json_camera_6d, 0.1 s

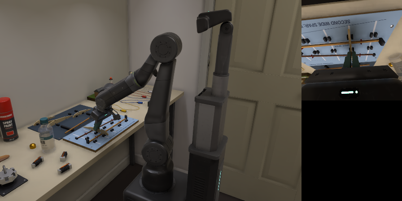R -274 136 1208, -37 76 53, -50 31 -81, 3. Base. Camera 617, 1 -93 -37
{"arm": {"position": [-0.274, 0.136, 1.208], "rotation": [0.782, 0.566, -0.263, -0.499, 0.314, -0.808], "gripper": 0.003}, "base": [0.000, 0.000, 0.000]}

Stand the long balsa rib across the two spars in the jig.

{"arm": {"position": [-0.274, 0.139, 1.209], "rotation": [0.782, 0.565, -0.263, -0.499, 0.315, -0.808], "gripper": 0.000}, "base": [0.000, 0.000, 0.000]}
